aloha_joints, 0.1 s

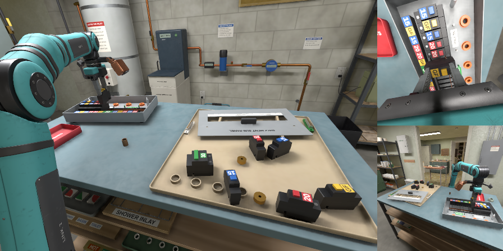R joints -51 20 68 0 92 108, 565 612 1022, 0 0 -100, 84 54 0, 44. Base. Camera 191 -280 1268, 66 57 -49, 63 -78 -6
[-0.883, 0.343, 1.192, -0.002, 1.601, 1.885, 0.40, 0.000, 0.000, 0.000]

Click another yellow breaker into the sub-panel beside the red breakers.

[-0.882, 0.339, 1.217, -0.002, 1.580, 1.884, 0.31, 0.000, 0.000, 0.000]
